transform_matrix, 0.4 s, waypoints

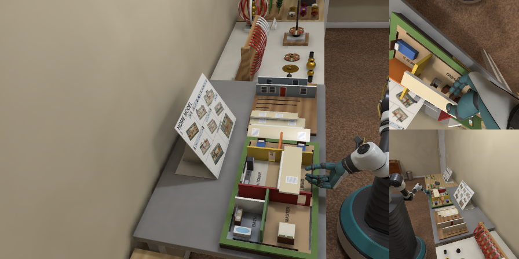R 518 -378 112, 26 -96 -13, -3 12 -99, 26, tips 15 26 124, 24 67 125, 6 68 125, -10 40 66, -22 39 60. Base. Camera 1439 -186 1078, -63 -47 -62, -51 85 -12
matrix: -0.965 -0.034 0.260 0.518 -0.263 0.122 -0.957 -0.378 0.001 -0.992 -0.127 0.112; gripper: 0.026; thumb: 0.015 0.026 0.124; index: 0.024 0.067 0.125; middle: 0.006 0.068 0.125; ring: -0.010 0.040 0.066; little: -0.022 0.039 0.060
base: 0.000 0.000 0.000

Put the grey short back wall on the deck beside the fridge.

matrix: -0.966 -0.032 0.257 0.525 -0.259 0.124 -0.958 -0.409 -0.001 -0.992 -0.128 0.107; thumb: 0.015 0.027 0.124; index: 0.024 0.067 0.126; middle: 0.006 0.068 0.126; ring: -0.010 0.040 0.067; little: -0.021 0.039 0.060
